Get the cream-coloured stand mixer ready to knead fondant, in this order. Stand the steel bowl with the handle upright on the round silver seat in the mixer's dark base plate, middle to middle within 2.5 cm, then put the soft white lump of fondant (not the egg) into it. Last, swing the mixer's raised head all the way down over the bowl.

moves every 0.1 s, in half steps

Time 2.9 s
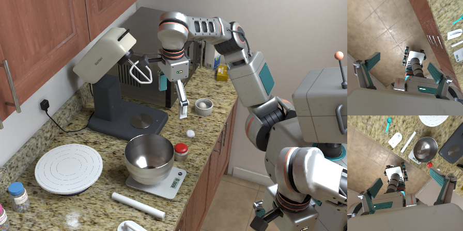C539 R501705515500600500460500592144e549679573 L559705383500600500460500592144e633680377

R500500500500500500492
R500514508497496503500e484516530
R502534520491490508481e468542572
R501560537484482512500e457568614
R502578547478476517490e460590638
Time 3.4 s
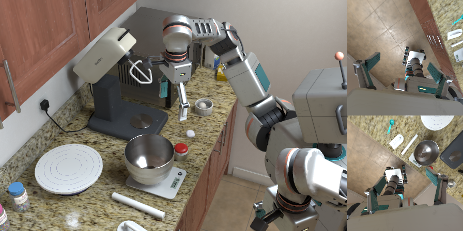C539 R501713519495600494453503588121e544685583 L559705383500600500460500592144e633680377

R503588551476472519500e460612644
R506592551475470520490e466628638
R506594554475470520500
R504596555475470520492
R504594555475470520500
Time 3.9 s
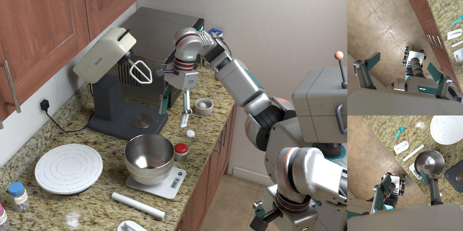C539 R502733531482595473434509574095e539712613 L559705383500600500460500592144e633680377

R506594554475468520492
R507594553475468520500
R506596554475470520493
R506594554476470521500
R506594554478470520493
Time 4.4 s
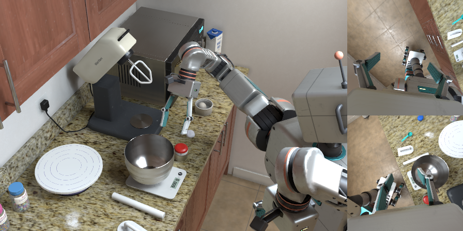C539 R503755543477583450416509554075e549746634 L559705383500600500460500592144e633680377

R506594554478470520500e588654544
R506594554476470519495e595656531
R507592553475470520500e596646514
R506588551478472517500e592624503
R506574543482478516500e580596496
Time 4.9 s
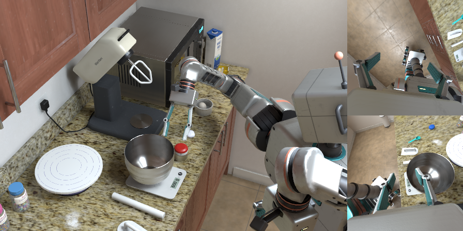C539 R505775555479569431405504532067e570779640 L559705383500600500460500592144e633680377

R503556533487482512500
R502536520492488510500
R501518510496494504497
hold
hold
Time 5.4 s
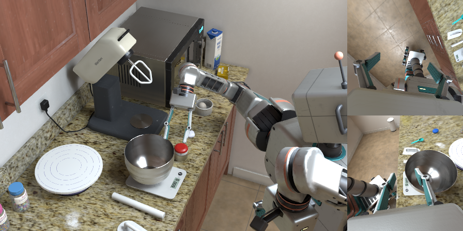C539 R505781558480564425403500526064e578789639 L559705383500600500460500592144e633680377

hold
hold
R496520487
R493540474501500499494
R491560463e503516495
R491566460500500500490
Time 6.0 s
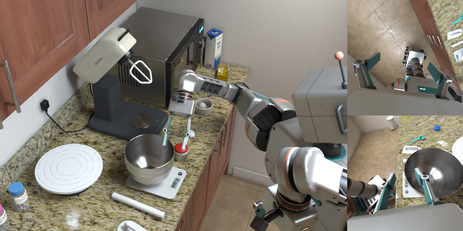C539 R504788554481564426403501526057e579789639 L559705383500600500460500592144e633680377

R492566459
R491564460
R492556464e499510496
R493544471e499512496
R497528484
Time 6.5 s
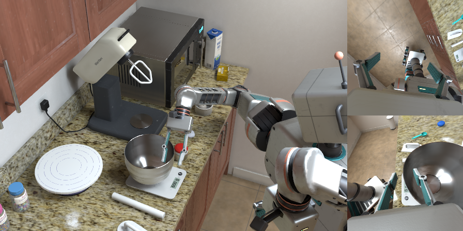C539 R502801546481564426403500525054e579792638 L559705383500600500460500592144e633680377

R497512494501502501497
hold
R500500500
R500500500500500500500
R500500500500500500460
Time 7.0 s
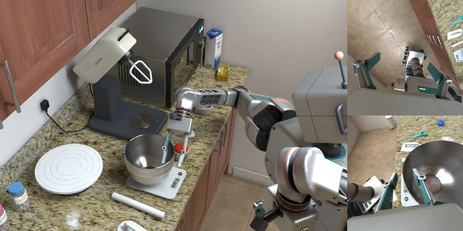C539 R502802545480564426404500526047e579793638 L559705383500600500460500592144e633680377

R500500500500500500460
R500500500500500500462
hold
R500496500
R500480500
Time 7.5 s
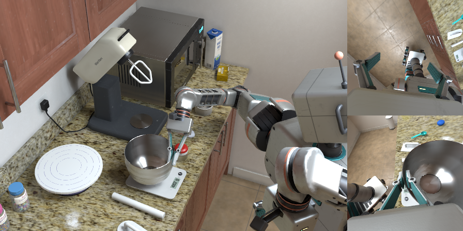C539 R502802545480564426404501526007e579792638 L559705383500600500460500592144e633680377

R500458500
R500438500e476482503
R501430501e474482501
R501438501
R500452500
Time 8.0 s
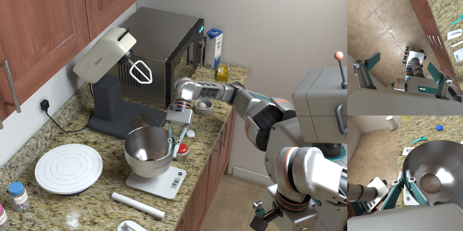C539 R502790545481565426404502526007e574788639 L559705383500600500460500592144e633680377

R500472500e494482505
hold
R500494500
hold
hold
R493498528501506504500
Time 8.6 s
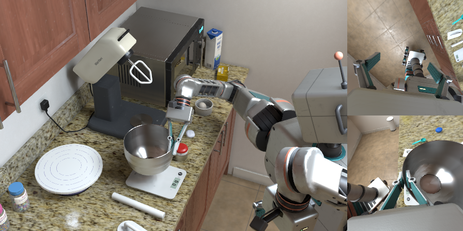C539 R502787545481564426404502526007e573786639 L559705383500600500460500592144e633680377

R483498559503512506500
R472498592503520506500e544526498
R469498609501524504500e550528498
R465500617501526504500e547524498
R464502618501526504500e543516499
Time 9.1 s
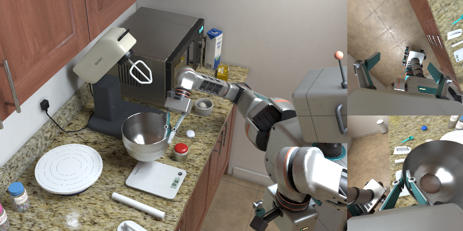C539 R496788564470564429408501540007e582790639 L559705383500600500460500592144e633680377

R462500620501526504500e535508500
R464502621503526503500e530504500
R465502620503524503500e523500501
R465502617503524503500e518496502
R466504614503522503500e514494504
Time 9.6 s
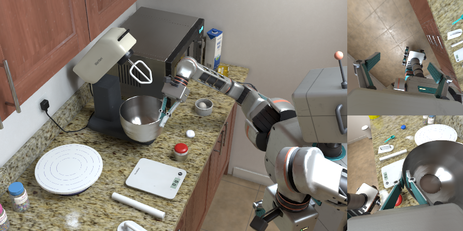C539 R489789591457564436418501557007e588791639 L559705383500600500460500592144e633680377

R466506614503522503500e510490505
R467506613503522503500e505492503
R467508607503520503500e501490504
R473516589504516504500e501494501
R481526566503512503500e506500500
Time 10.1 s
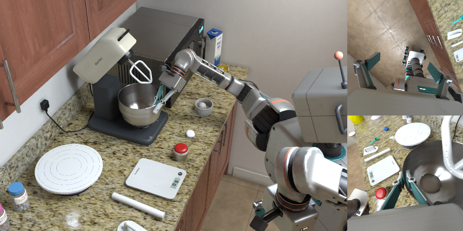C539 R481791615448564443427501568007e589789640 L559705383500600500460500592144e633680377

R490530536503508503500e509508498
R498528515e507512496
R500516503
hold
hold
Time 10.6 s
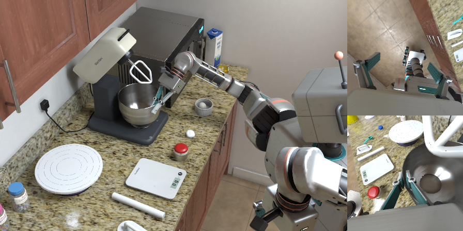C539 R480796619445564446429500571007e590791640 L559705383500600500460500592144e633680377

hold
R500502500501500499537
hold
R500502500500500500500
hold
hold
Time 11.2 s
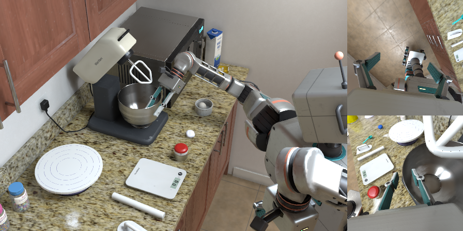C539 R480796619446564446429500571044e590791640 L559705383500600500460500592144e633680377

hold
R503496503
R511476512
R524450524501500499506
R542428529503500497500
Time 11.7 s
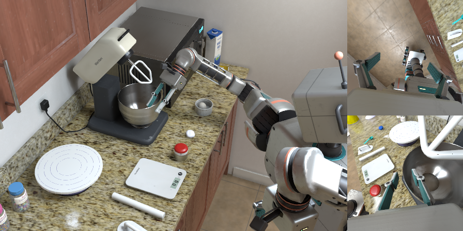C539 R483791622446564446430500571050e591789641 L559705383500600500460500592144e633680377

R561420526506500495508e516464512
R583430511511502488500e532464512
R604448496517504480503e545462511
R620470481523504474500e559460509
R626486473527504470504e565458506
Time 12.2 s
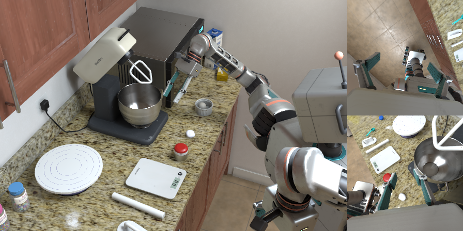C539 R504779622453576455431500573059e599781643 L559705383500600500460500592144e633680377

R618506472529504466500e561454505
R602526478530504465500
R577548487529504463500
R557564497529504463505
R535578506529504463500
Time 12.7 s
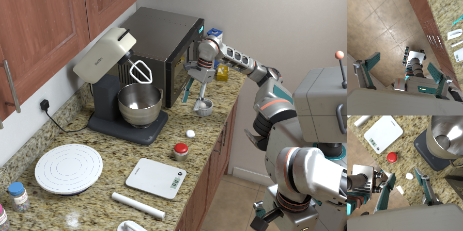C539 R522787619474594476435501576064e610771644 L559705383500600500460500592144e633680376

R521586514530504465500
R508592517530504468500e475462509
R498592518529504469504e463470509
R493580517523504474500e461478508
R491560514518504481500e461482505
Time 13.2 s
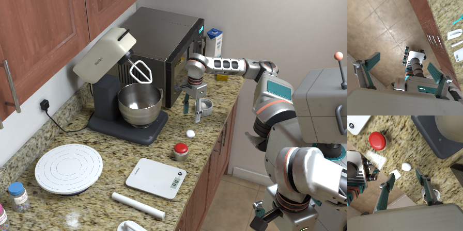C539 R524805622496600495437501578068e605762645 L559705383500600500460500592144e633680377

R495534510
R498514504
hold
hold
hold
R499522499500500500497
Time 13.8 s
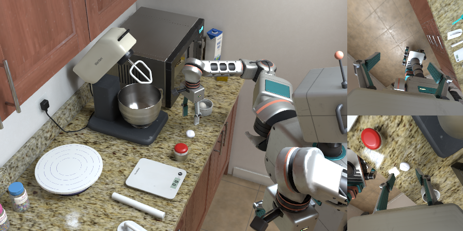C539 R523809623500600500438500578068e603761646 L559705383500600500460500592144e633680376

R499546499500500500496
R500566500
R500574500
R501574499e510532496
R500572497500500500497e504532496
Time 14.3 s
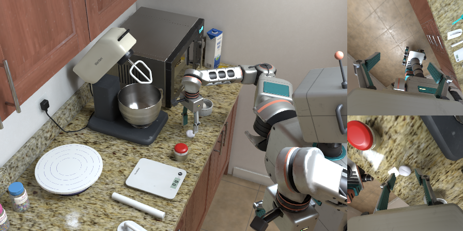C539 R523824623500600500438500578061e604766645 L559705383500600500460500592144e633680377

R500562497
R499550499
R500530500
hold
hold
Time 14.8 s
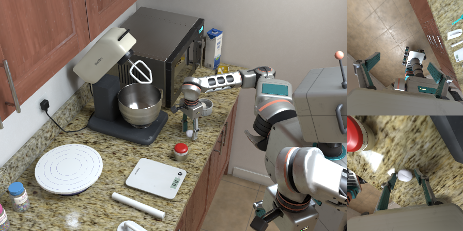C539 R523832623500600500438500578061e604769645 L559705383500600500460500592144e633680376

hold
R500500500500500500473
hold
hold
hold
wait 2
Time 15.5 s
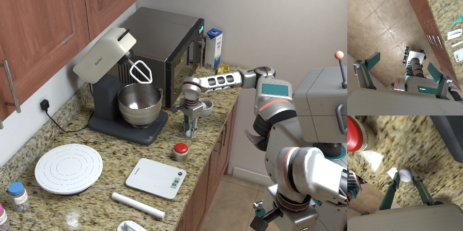C539 R523832623500600500438500578035e604769645 L559705383500600500460500592144e633680376

R500488500
R500464500
R500440500
R500424500
R500426500e496476504
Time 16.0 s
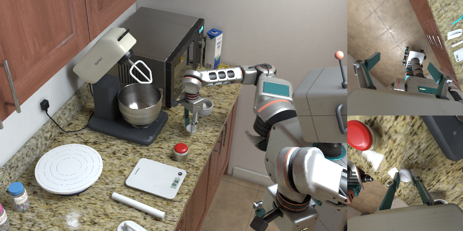C539 R523822623500600500438500579035e604766645 L559705383500600500460500592144e633680376

R500438500e491484502
R500460500
R500478500
hold
hold
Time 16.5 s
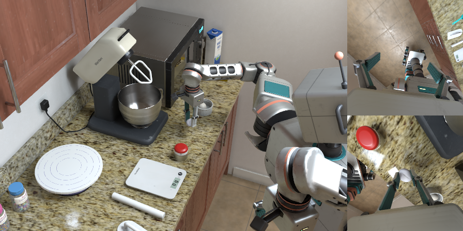C539 R523815623500600500438500578035e603763646 L559705383500600500460500592144e633680377

hold
R488474505498504507500
R474446510494510514500
R459416518490516522500
R449400521489518526500
R443392524489520529500e482510500
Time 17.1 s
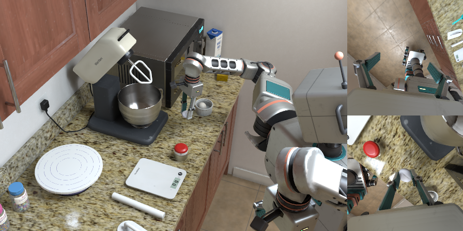C539 R517802626489599496445497583034e602763646 L559705383500600500460500592144e633680377

R441392524487522530500
R439400525486524532500
R441412524486524532500
R441426524488522532500
R442440525488522532500
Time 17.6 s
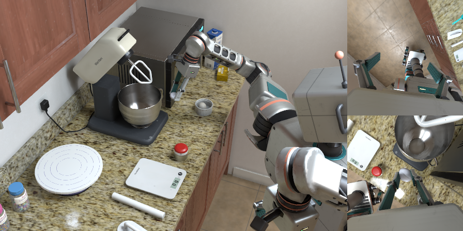C539 R504781631464593490461495592034e597766646 L559705383500600500460500592144e633680376

R442458525488522532500
R443476524487522530500
R445494523489522529500e489556491
R446508524489520529500
R445518523489520529500
